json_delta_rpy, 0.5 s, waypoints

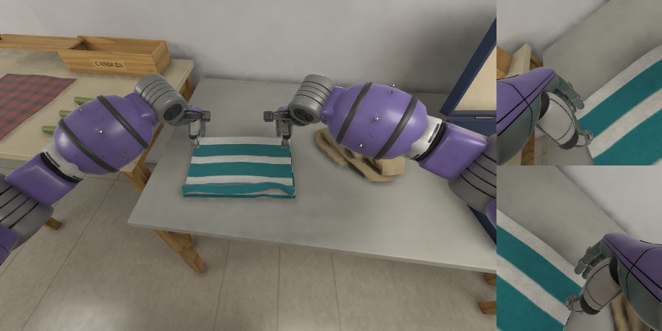R 606 -101 81, -4 -1 -100, 100 6 -4, 38, tips 15 22 124, 21 74 125, 4 74 125, -13 74 121. L 606 145 81, -4 1 -100, -100 6 4, 37, tips 15 -22 124, 21 -73 126, 4 -75 125, -13 -74 121. Base. Head 0 52. Camera 172 0 510, 61 0 -79, 0 -100 0

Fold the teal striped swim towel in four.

{"right": {"position": {"x": 68.5, "y": 2.3, "z": -18.5}, "rotation": {"roll": 0.5, "pitch": -2.3, "yaw": -3.8}, "grip": 0.27, "thumb": {"thumb_x": -0.6, "thumb_y": 2.5, "thumb_z": -0.4}, "index": {"index_x": 0.0, "index_y": -4.3, "index_z": -0.2}, "middle": {"middle_x": 0.0, "middle_y": -6.0, "middle_z": -0.5}, "ring": {"ring_x": 0.0, "ring_y": -4.0, "ring_z": 0.0}}, "left": {"position": {"x": 68.4, "y": -3.9, "z": -18.6}, "rotation": {"roll": -0.2, "pitch": -2.2, "yaw": 3.7}, "grip": 0.31, "thumb": {"thumb_x": -0.1, "thumb_y": -2.2, "thumb_z": 0.6}, "index": {"index_x": 0.0, "index_y": 4.0, "index_z": 0.0}, "middle": {"middle_x": 0.0, "middle_y": 5.4, "middle_z": 0.4}, "ring": {"ring_x": 0.0, "ring_y": 4.2, "ring_z": 0.0}}, "head": {"pan": 0.0, "tilt": -0.1}}
